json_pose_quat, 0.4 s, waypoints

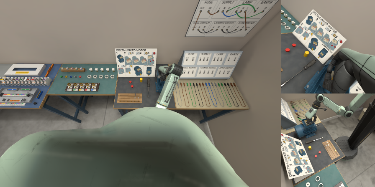R 661 21 214, 0 -1 -100, 87 49 0, 0, tips 22 43 129, 24 67 131, 8 52 81, -14 50 71. Base. Camera 92 20 914, 46 15 -88, 31 -95 0
{"arm": {"position": [0.661, 0.021, 0.214], "rotation": [0.002, 0.506, 0.863, -0.002], "gripper": 0.000, "thumb": [0.022, 0.043, 0.129], "index": [0.024, 0.067, 0.131], "middle": [0.008, 0.052, 0.081], "ring": [-0.014, 0.050, 0.071]}, "base": [0.000, 0.000, 0.000]}

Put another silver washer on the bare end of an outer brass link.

{"arm": {"position": [0.688, -0.010, 0.211], "rotation": [0.001, 0.395, 0.919, -0.002], "thumb": [0.022, 0.045, 0.127], "index": [0.025, 0.065, 0.129], "ring": [-0.014, 0.049, 0.072]}}
